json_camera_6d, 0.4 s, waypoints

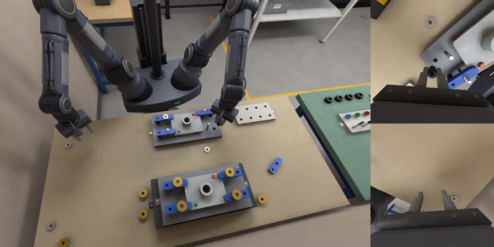R -437 48 788, -5 50 86, -69 61 -39, 46. L 166 -8 877, -5 50 87, -83 -51 24, 21. Base. Camera 833, 6 -50 -87
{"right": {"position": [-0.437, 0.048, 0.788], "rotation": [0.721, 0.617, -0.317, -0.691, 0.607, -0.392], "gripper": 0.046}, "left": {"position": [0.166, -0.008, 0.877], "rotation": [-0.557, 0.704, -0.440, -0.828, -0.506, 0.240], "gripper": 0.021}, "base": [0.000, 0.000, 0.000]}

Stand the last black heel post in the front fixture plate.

{"right": {"position": [-0.530, 0.063, 0.794], "rotation": [0.512, 0.758, -0.404, -0.857, 0.420, -0.298], "gripper": 0.046}, "left": {"position": [0.149, 0.006, 0.886], "rotation": [-0.557, 0.702, -0.444, -0.828, -0.508, 0.237], "gripper": 0.000}, "base": [0.000, 0.000, 0.000]}
